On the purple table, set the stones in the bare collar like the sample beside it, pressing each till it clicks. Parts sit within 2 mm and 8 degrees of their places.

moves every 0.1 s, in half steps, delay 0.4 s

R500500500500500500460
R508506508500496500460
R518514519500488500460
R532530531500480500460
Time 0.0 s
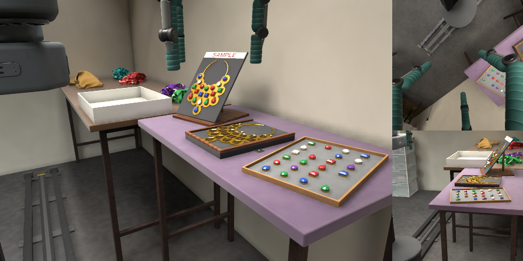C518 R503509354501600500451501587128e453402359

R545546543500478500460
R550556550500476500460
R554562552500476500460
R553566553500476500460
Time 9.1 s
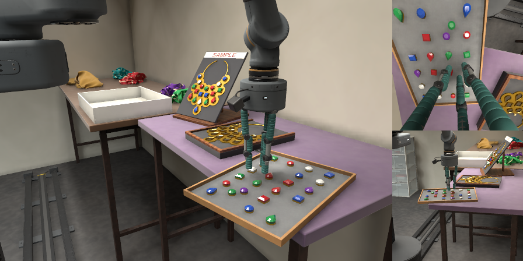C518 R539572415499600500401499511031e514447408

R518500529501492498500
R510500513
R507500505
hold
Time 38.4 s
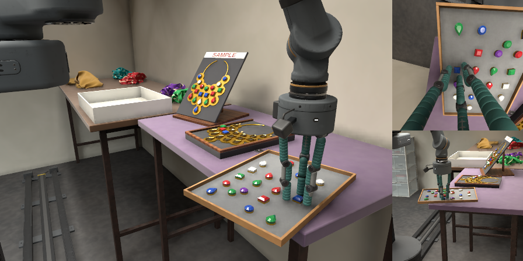C518 R550576382500600500400500503027e519452381

R500500500500500500493
R500500500500500500504
hold
hold
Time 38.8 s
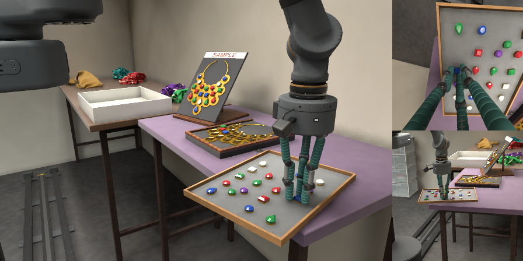C518 R550576382500600500400500502020e519452381

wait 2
R499476502
R499454508
R493450525500502500500
R486460546499504502500
R483472575499504502500e484472552
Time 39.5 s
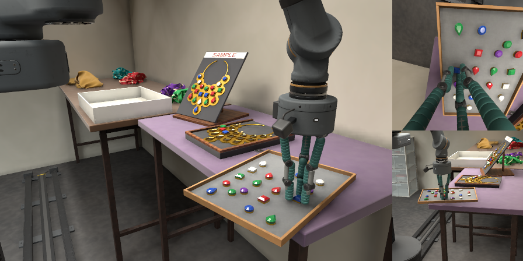C518 R550575382500600500400500503019e518450381

R478482595499506502500e485482565
R473492604500506500500
R473498604500506500500
R474500604500506500500
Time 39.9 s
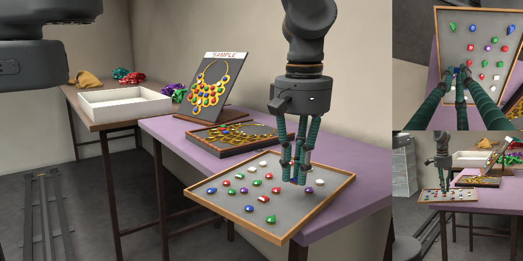C518 R548566389500600500400500504019e515442388

R476500605500506500500
R474500604502504501500
R474500604502504501500
R474500604500506500500
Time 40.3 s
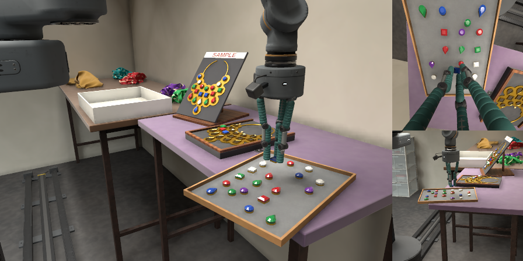C518 R543564411500600500400500509019e512440404

R474500604500506500500
R474500604500506500500
R475500603
R475500603503504499500
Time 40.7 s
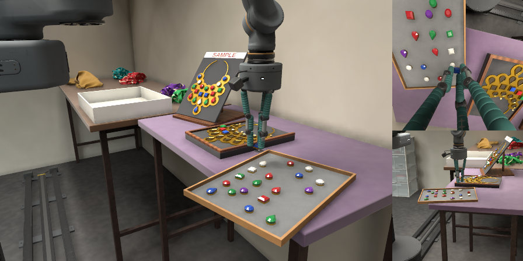C518 R538564431500600500401500512019e509441417

R476502601503506499500
R481504583500506500500
R486506562500506500500
R491508535
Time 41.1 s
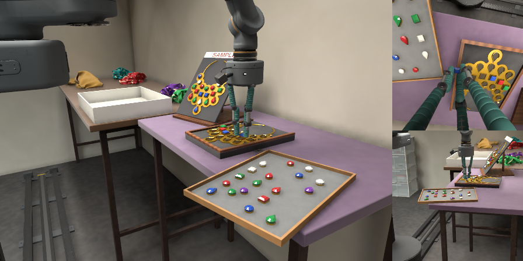C518 R532564457500600500401500516019e502444437

R495512515503504499500
R499516506
R501516503
R500510500
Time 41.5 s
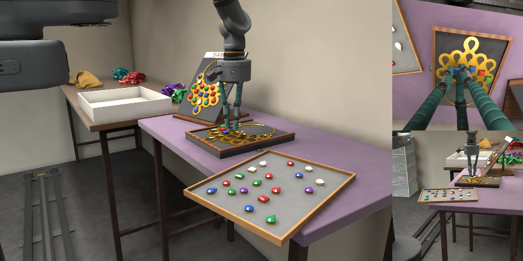C518 R528565473500600500402500521019e499447447

hold
hold
R500500500
hold
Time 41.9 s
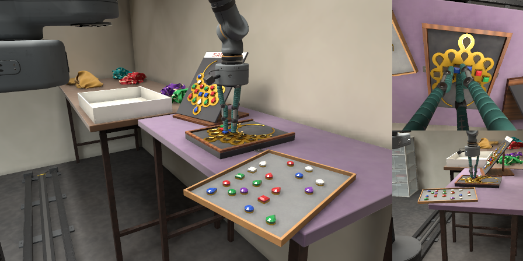C518 R527568474500600501403500522019e499450447

R500506500
R500512500
R500516500
R500516500
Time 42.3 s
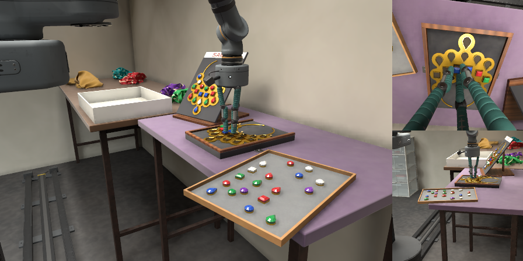C518 R527568474500600501403500522019e499450447

R502518501
R500520500
R500522500
R500520500497500501500
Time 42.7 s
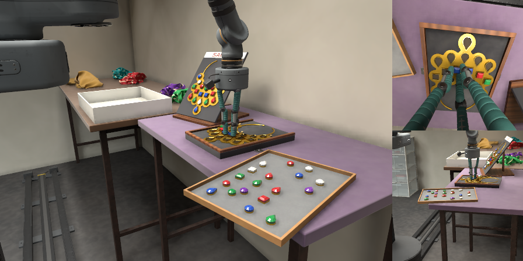C518 R527571474500600501403500522019e500452448

hold
hold
R500510500500500500507
R500502500499500502510
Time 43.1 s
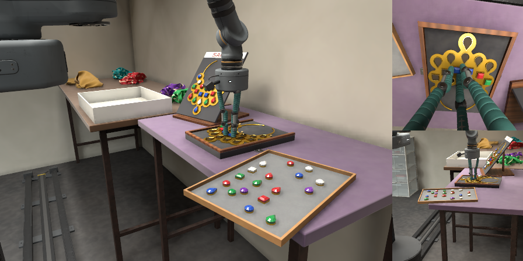C518 R527571474501600501403500522019e500452448

R500500500497500501506
hold
R498500499500500500500
hold
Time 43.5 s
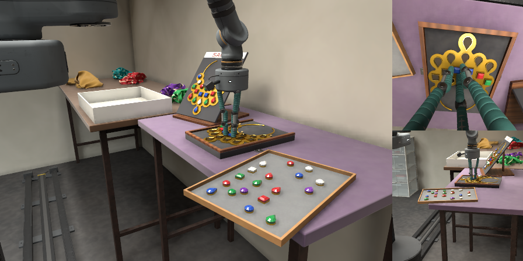C518 R527571474500600500403500522023e500452448

hold
hold
R501490498
R501480492500498500505
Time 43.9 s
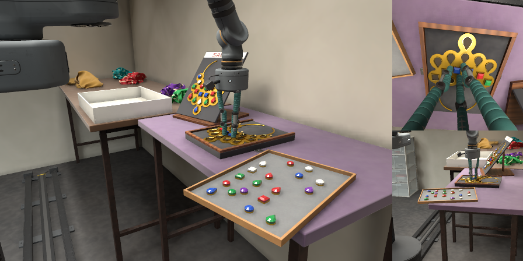C518 R527571474500600500403500522026e500452448

R503476473500494500500
R503480449500488500500
R506486420500482500500
R507492398500480500500
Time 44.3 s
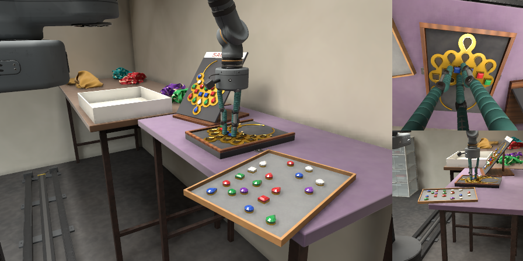C518 R527570474500600500402500522026e500452448

R506496389500480500500
R505498389499480502500
R506500389499480502500
R507500388499480502500
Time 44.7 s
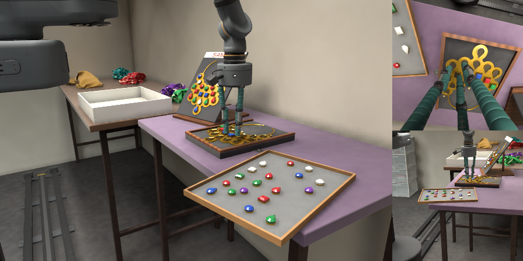C518 R528566458501600500401501510031e502443437

R506500389500480500500e511492413
R506500389500482500500e511494413
R507504388499482502500
R508508390499480502500
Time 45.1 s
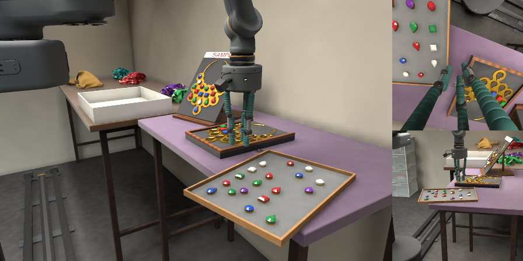C518 R530566433500600500400500495031e506439420

R506516391500480500500
R506518391500480500500
R506520400498480499500
R505518417498480499500
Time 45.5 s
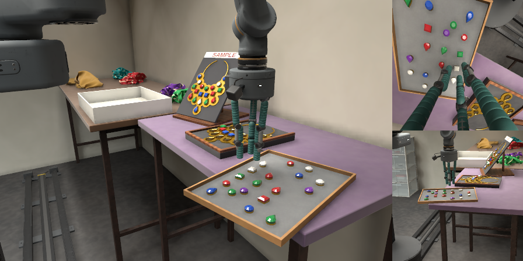C518 R531567409500600500402500480031e509439401

R505514443500482500500
R502508464500484500500
R501504483498490499500
R501500494
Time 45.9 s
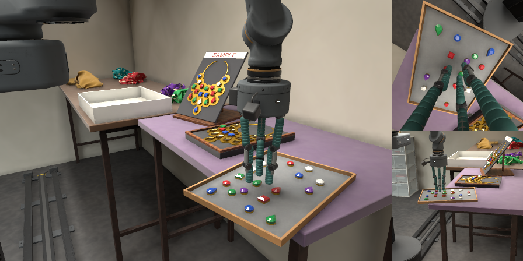C518 R533571388500600500406500466031e512442385

R501500498
R501500498500500500500
R500500500
hold
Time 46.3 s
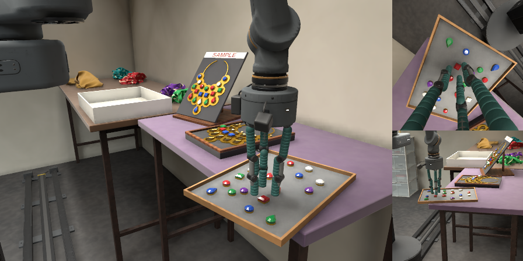C518 R533572383500600500409500458031e512443381

hold
R500512500
R501522498
R501520498
R500512500
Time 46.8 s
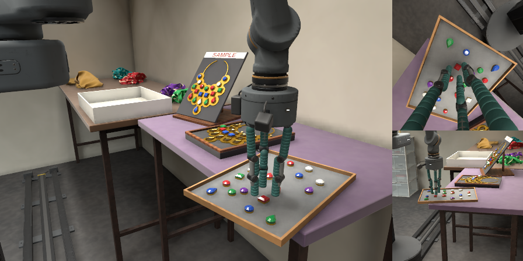C518 R533572383500600500409500458031e512443381

hold
hold
hold
R500502500500500500484
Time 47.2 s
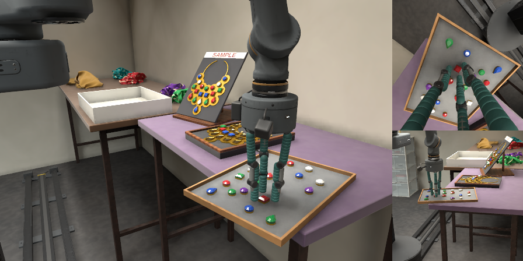C518 R533575383500600500409500458031e513445381

hold
R500500500
hold
hold
